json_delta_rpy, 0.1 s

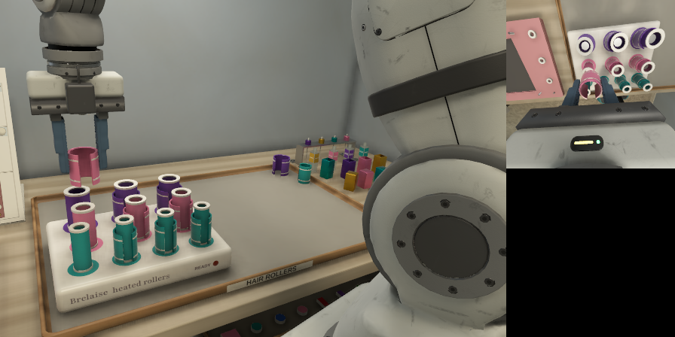R 511 112 182, 1 0 -100, -21 -98 0, 38. Camera -19 276 376, 69 -63 -35, -66 -75 7

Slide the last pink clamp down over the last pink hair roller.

{"arm": {"position": {"x": -0.7, "y": 1.7, "z": -5.4}, "grip": 0.27}}
